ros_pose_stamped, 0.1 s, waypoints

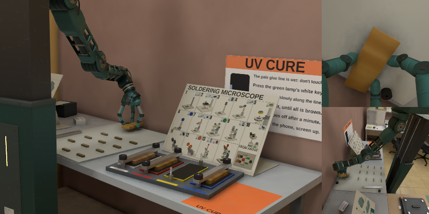R 558 9 41, 0 0 -100, 9 100 0, 54, tips 0 -42 153, 27 15 152, -29 17 151. Base. Camera -1015 -1041 467, 86 48 -18, 49 -87 2
pose: {position: {x: 0.5584, y: 0.0093, z: 0.0410}, orientation: {x: 0.046, y: 0.999, z: 0.002, w: 0.002}}
gripper: {position: 0.0538}
thumb: {thumb_x: 0.0000, thumb_y: -0.0419, thumb_z: 0.1526}
index: {index_x: 0.0265, index_y: 0.0153, index_z: 0.1516}
middle: {middle_x: -0.0286, middle_y: 0.0165, middle_z: 0.1515}
base: {forward: 0.0000, left: 0.0000, turn_left: 0.000}

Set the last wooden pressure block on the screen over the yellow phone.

pose: {position: {x: 0.5290, y: -0.0177, z: 0.0811}, orientation: {x: 0.047, y: 0.999, z: -0.002, w: 0.001}}
gripper: {position: 0.0394}
thumb: {thumb_x: 0.0000, thumb_y: -0.0302, thumb_z: 0.1504}
index: {index_x: 0.0235, index_y: 0.0073, index_z: 0.1496}
middle: {middle_x: -0.0252, middle_y: 0.0096, middle_z: 0.1495}
base: {forward: 0.0005, left: 0.0000, turn_left: 0.000}
